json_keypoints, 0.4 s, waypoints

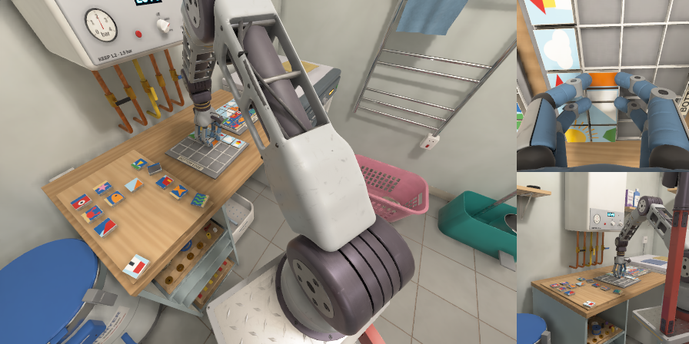R 940 -20 835, 0 -1 -100, -45 89 -1, 28, tips 18 -21 147, 18 23 147, -18 23 146, -18 -24 146. Base. Camera 290 148 1345, 56 -35 -75, -53 -85 0
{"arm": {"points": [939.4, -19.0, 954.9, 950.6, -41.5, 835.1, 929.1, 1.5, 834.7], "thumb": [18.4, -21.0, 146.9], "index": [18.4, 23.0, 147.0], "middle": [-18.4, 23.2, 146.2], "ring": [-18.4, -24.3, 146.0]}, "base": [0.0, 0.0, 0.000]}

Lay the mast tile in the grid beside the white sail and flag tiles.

{"arm": {"points": [939.4, -18.9, 954.1, 952.4, -44.4, 834.3, 927.3, 4.5, 833.8], "thumb": [18.4, -26.2, 146.8], "index": [18.4, 26.0, 147.0], "middle": [-18.4, 25.2, 146.2], "ring": [-18.4, -25.3, 147.0]}, "base": [0.2, 0.0, 0.000]}
